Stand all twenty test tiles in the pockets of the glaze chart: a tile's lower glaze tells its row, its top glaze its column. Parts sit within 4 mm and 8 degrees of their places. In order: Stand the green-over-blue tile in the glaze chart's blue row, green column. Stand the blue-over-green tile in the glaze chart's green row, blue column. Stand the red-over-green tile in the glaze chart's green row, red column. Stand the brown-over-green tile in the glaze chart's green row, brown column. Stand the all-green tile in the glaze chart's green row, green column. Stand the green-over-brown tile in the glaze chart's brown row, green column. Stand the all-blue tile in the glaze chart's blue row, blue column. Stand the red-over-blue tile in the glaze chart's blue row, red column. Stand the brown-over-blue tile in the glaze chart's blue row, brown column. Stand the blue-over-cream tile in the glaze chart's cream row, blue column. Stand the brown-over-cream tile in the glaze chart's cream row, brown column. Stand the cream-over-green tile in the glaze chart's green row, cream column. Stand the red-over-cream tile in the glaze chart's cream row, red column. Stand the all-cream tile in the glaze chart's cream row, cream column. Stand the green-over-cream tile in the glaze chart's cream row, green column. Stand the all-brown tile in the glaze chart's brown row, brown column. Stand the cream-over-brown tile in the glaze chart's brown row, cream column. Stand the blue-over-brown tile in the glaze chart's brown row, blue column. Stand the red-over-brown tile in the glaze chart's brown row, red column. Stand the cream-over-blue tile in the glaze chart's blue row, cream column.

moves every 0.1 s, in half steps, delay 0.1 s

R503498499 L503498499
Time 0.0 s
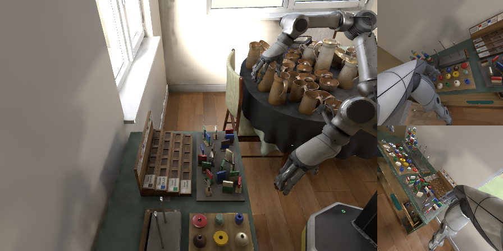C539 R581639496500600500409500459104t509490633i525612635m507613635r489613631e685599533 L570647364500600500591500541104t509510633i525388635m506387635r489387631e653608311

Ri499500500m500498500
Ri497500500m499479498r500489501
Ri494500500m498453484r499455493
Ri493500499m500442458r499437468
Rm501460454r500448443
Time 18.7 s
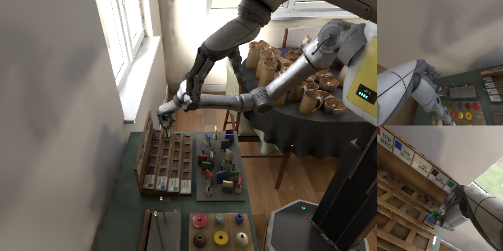C539 R463699486496600500400496505000t517539634i518559635m507548568r489546560e577664488 L511574371500600500591500541104t509510633i525388635m506387635r489387631e594534318

R504502500
Rt500499500
Rt500499500i500501500
Rt499497500i499503500
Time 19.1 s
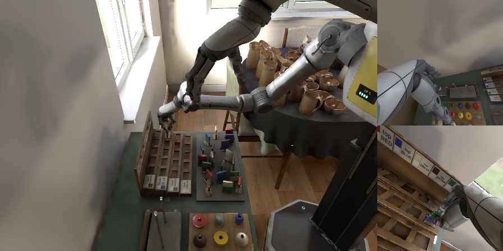C539 R464700486496600500400496505001t516537634i518560636m507548568r489546560e578664488 L511574371500600500591500541104t509510633i525388635m506387635r489387631e594534318

Rt499495500i499507500m500500502r500499503
Rt499496500m500497505r500499506
Rt500499500m500499507r500499506
Rm500500504r500499506
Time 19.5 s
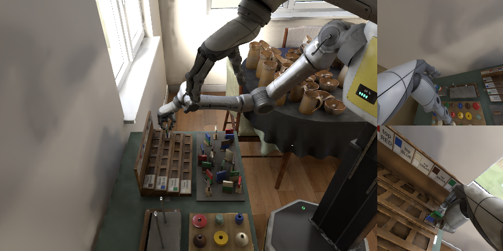C539 R464700486496600500400496505007t516533634i517566635m507547571r489545563e578664488 L511574371500600500591500541104t509510633i525388635m506387635r489387631e594534318

R503494499m500500502r500499505
R503488499m500500502r500499504
R503478499
R503464499m500500502
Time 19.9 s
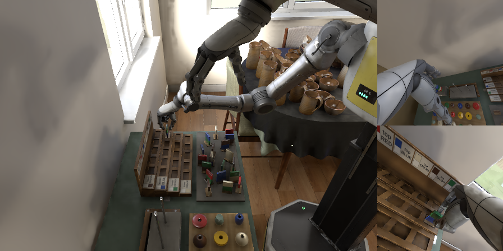C539 R464699486496600500400496505007t516534634i517568636m507547575r489544570e578664488 L511574371500600500591500541104t509510633i525388635m506387635r489387631e594534318

R508438497m500500502
R520422496m500500502
R544434492m500500502
R566460487500496500500m499500502
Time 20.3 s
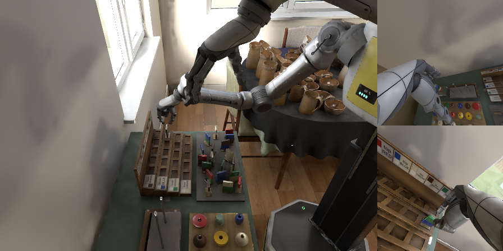C539 R465688486495600500400495505007t516534634i517568636m507547578r489544571e577663489 L511574371500600500591500541104t509510633i525388635m506387635r489387631e594534318

R588486482501490498500
R604504481499482497500
R610514479499472497500
R610516479498466499500
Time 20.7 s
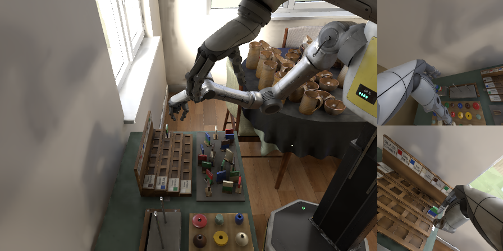C539 R482684483495600501400495498007t516534634i517568636m506546580r489544571e589669493 L511574371500600500591500541104t509510633i525388635m506387635r489387631e594534318

R610518479498464499500
R607526480498464499500
R593538482499468497500
R573546486499474497500
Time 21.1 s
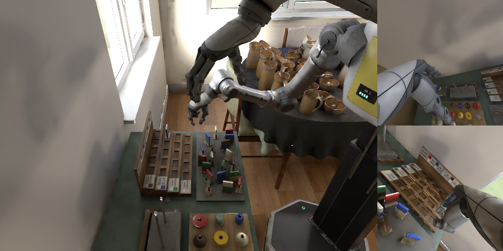C539 R504688479495600499404495474007t516534634i517568636m506546580r489544571e610672500 L511574371500600500591500541104t509510633i525388635m506387635r489387631e594535318

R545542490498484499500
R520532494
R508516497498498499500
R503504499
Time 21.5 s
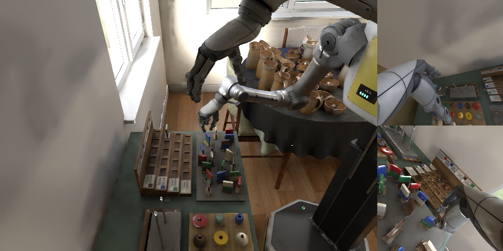C539 R514697477496600498408495462007t516534634i517568636m506546580r489544571e621673503 L511574371500600500591500541104t509510633i525388635m506387635r489387631e594535318

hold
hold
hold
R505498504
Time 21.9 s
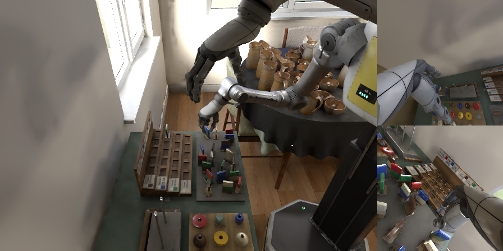C539 R514698477496600498408495462007t516534634i517568636m506546580r489544571e621673503 L511574371500600500591500541104t509510633i525388635m506387635r489387631e594535318

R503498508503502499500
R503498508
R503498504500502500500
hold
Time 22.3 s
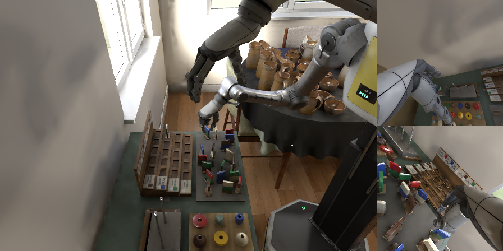C539 R514698478496600499407496463007t516534634i517568636m506546580r489544571e621672504 L511574371500600500591500541104t509510633i525388635m506387635r489387631e594535318

hold
R503494508e496500498
R503490521
R503488539
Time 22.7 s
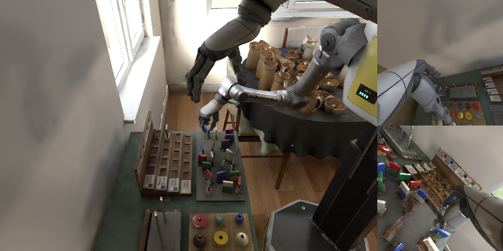C539 R514697479496600498407496463007t516534634i517568636m506546580r489544571e621673504 L511574371500600500591500541104t509510633i525388635m506387635r489387631e594535318

R503490550
R502500541
R503508526
R504506511
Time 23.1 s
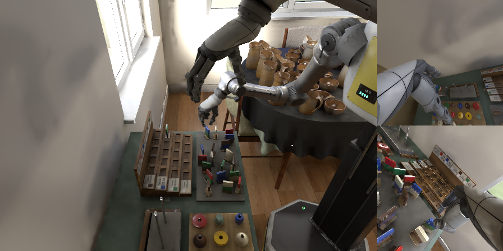C539 R514696488496600498407496463007t516534634i517568636m506546580r489544571e622670509 L511574371500600500591500541104t509510633i525388635m506387635r489387631e594535318

hold
hold
hold
R503508499
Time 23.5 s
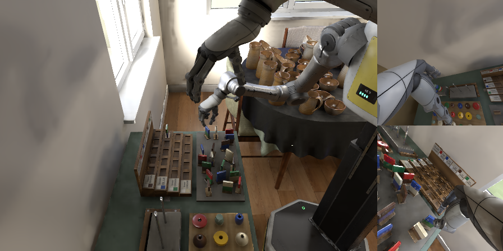C539 R514698490496600498407496463007t516534634i517568636m506546580r489544571e623670509 L511574371500600500591500541104t509510633i525388635m506387635r489387631e594535318

R503520499501502503500t500501500i500498500
R502528496t501505500i501494500
R502526496
R503522499t501504500i501494500
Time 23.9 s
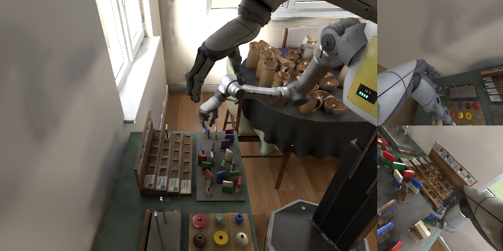C539 R514701490495600499407495464005t516535634i517565636m506546580r489544571e624671508 L511574371500600500591500541104t509510633i525388635m506387635r489387631e594535318

R503518499t501504500i500494500
R503510499i500494500
R503504499t500502499i500496498
R502502501t501508497i502491496m501500498r500500498
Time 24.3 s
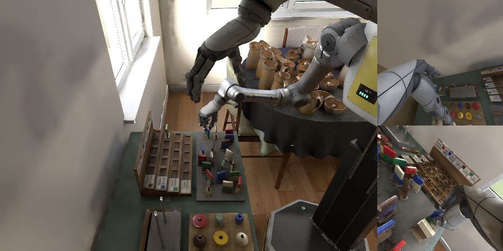C539 R514706489495600499407495464000t517539635i517560637m506547580r489544571e625671507 L511574371500600500591500541104t509510633i525388635m506387635r489387631e594535318

Rt501513495i502486494m501500496r500500497
Rt501514495i502486494r500500497
Rt501514495i503485494m500500497r500500497
R501496498t501513496m500500497r500500497
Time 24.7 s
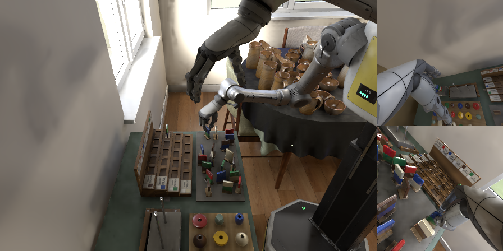C539 R514706489495600499407495464000t517540634i517559635m507547576r489544568e625671507 L511574371500600500591500541104t509510633i525388635m506387635r489387631e594535318

R499488493500502500500t501513496m500500497r500500497
R492478485500504500500t501513496m500500497r500501497
R475472464500512500500t501514496m500500497r500501497
R457472442500518500500t501514495m500500497r500501497
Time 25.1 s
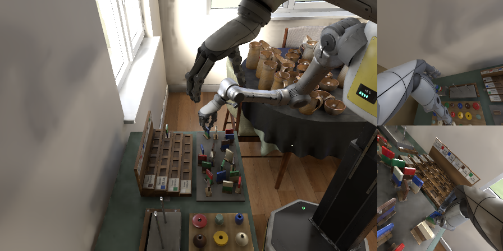C539 R513704488495600499406495465000t517540634i519559635m507547573r489544564e624672506 L511574371500600500591500541104t509510633i525388635m506387635r489387631e594535318

R443476424500524500500t501514495m500500497r500501497e430524415
R435482418502528501500t501513495m500501498
R435486413503528499500t501513495m500501498r500501499
R435488413503528499500t501513495m500501499
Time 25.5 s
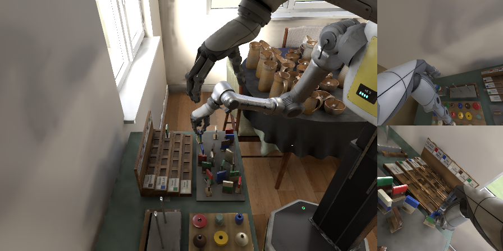C539 R500700472496600500401496484000t517540634i519559635m507547569r489546561e607677485 L511574371500600500591500541104t509510633i525388635m506387635r489387631e594535318

R435488413500528500500t501513496m500501499e425494422
R435490413500526500500t501514496e424486441
R435490418502516501500t501514496
R437490419501508503500t501514495e429476455
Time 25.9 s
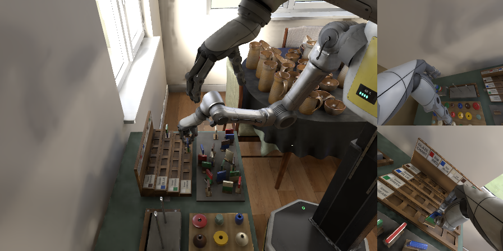C539 R488698456497600500400497501000t517540634i519559635m507549568r489546560e596675474 L511574371500600500591500541104t509510633i525388635m506387635r489387631e594534318

R451492432t501514495e442478468
R465498452t501514495e455480487
R480504473t501513495e473488496
R491504487t501513495e484492497
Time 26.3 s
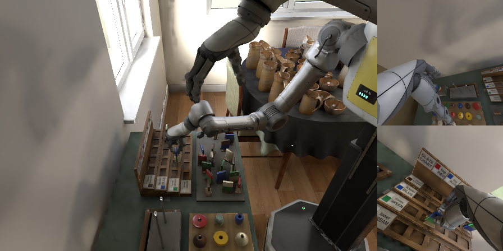C539 R476698442497600501400497505000t517540634i519559635m507549568r489546560e584671467 L510574371500600500591500541104t509510633i525388635m506387635r489387631e594534318

R500502496t501513495
Rt501514496i501486495
Rt501514496
R503498499t501514496
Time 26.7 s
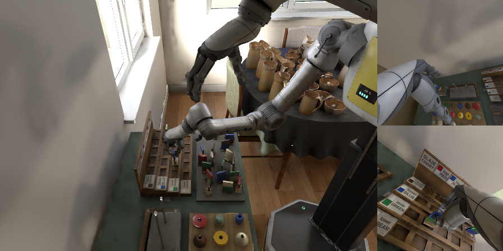C539 R475699440496600501400496505000t517540634i518559635m507549568r489546560e583670467 L511574371500600500591500541104t509510633i525388635m506387635r489387631e594534318

Rt501513495
R503500499502504501500t501513495
R505500498502508501500t501513495i503485494
R506500496504510502500t501513495
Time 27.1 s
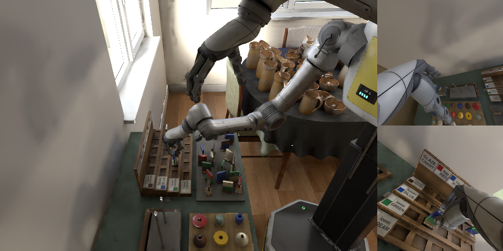C539 R475699440496600501400496506000t517540634i517559636m507549568r489546560e583671466 L511574371500600500591500541104t509510633i525388635m506387635r489387631e594534318

R505500498504510502500t501513495
R505504498t501514495
R504506497t501514496i501486495
R503506499t501514496
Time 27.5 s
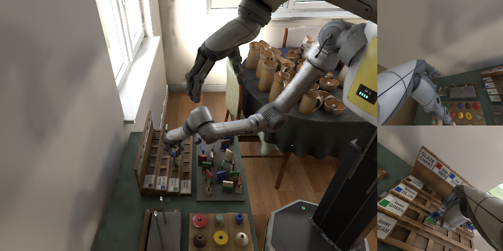C539 R475700440495600503401495512000t517540634i519559636m507549568r489546560e584671465 L511574371500600500591500541104t509510633i525388635m506387635r489387631e594534318

R503506499t501511497i502490496
R503508499t500503499i501496499
R503508499t500499500i501500500
R502504501i500500499
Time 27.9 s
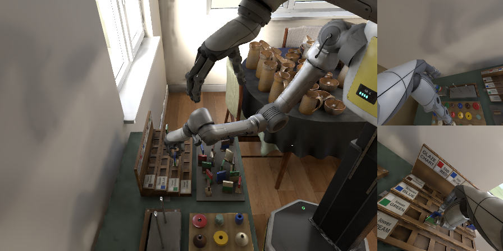C539 R475702440495600503401495512000t517539634i518559636m507549568r489546560e584671464 L511574371500600500591500541104t509510633i525388635m506387635r489387631e594534318

Rt500499499i500500499
Ri500501500
Rt500497499i500503500
Rt499495500i499507500m500499503r500499503
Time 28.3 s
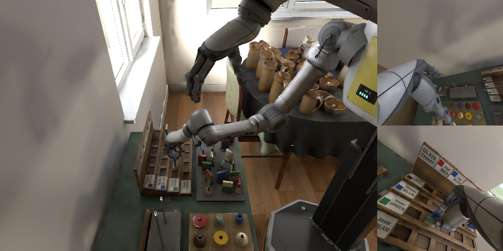C539 R475703440495600503401495512001t516537634i518561635m507549568r489546560e584671464 L511574371500600500591500541104t509510633i525388635m506387635r489387631e594534318

Rt499495501m500500505r500498506
Rt500498501m500499508r500497507
R503494499i499501500r500499506
R503488499t500502500m499501504r500500505
